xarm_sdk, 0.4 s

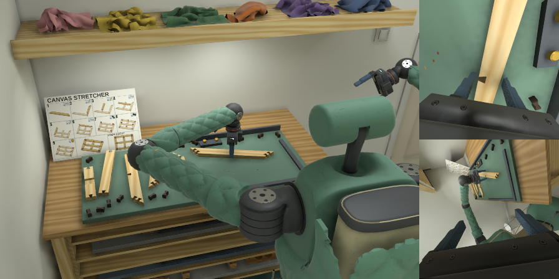R 631 -420 360, 3 86 -50, -10 -50 -86, 110. L 793 99 49, 0 0 -100, 95 -32 0, 59. Base. Camera -743 615 1168, 81 -22 -55, -25 -97 0
right.set_servo_cartesian([631.2, -419.5, 360.2, -120.3, 4.2, -4.6])
right.set_gripper_position(850)
left.set_servo_cartesian([793.1, 98.7, 48.7, -179.9, -0.1, 71.4])
left.set_gripper_position(453)
base.move(0.0, 0.0, 0.0)

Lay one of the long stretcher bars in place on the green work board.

right.set_servo_cartesian([630.8, -419.5, 360.4, -120.3, 4.1, -4.6])
left.set_servo_cartesian([792.5, 98.5, 48.6, -179.9, -0.1, 70.9])
left.set_gripper_position(252)
base.move(0.0, 0.1, 0.0)
